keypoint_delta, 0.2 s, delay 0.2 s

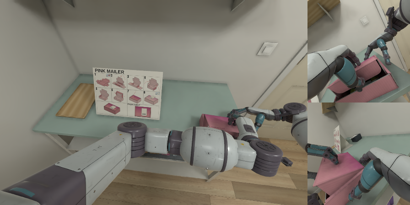R 495 629 411, -70 58 -42, -52 0 85, 118, tips 22 -13 152, 30 119 156, 5 130 155. L 405 572 342, 8 91 41, -17 42 -89, 50, tips 22 -23 154, 30 -93 155, 6 -93 154. Base. Head 6 47. Camera 1483, 0 73 68, 100 0 0

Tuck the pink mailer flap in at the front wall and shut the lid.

R500500500498501502502501494t500500501i500495501m500500500 L505497516486508421497528478t500513500i499483500m500485499 B500500500
